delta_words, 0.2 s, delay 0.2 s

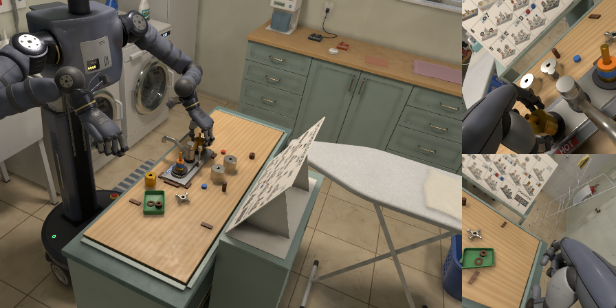R -262 650 849, 0 100 0, 88 0 -48, 21, tips 16 22 107, 17 71 108, 6 44 74, -10 40 66, -22 38 59. L -22 839 1231, -1 100 0, -85 0 53, 44, tips 15 -17 124, 24 -76 125, 6 -76 125, -10 -40 64, -22 -39 59. Base. Camera 1774, 7 58 81, 99 -12 0

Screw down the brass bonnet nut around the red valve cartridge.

R right 0 close 1i500500500m500500500r500500500l501500499 L left 1 ccw 11 close 10t500498500i499508500m500507500r500500502l500500500 B500500500
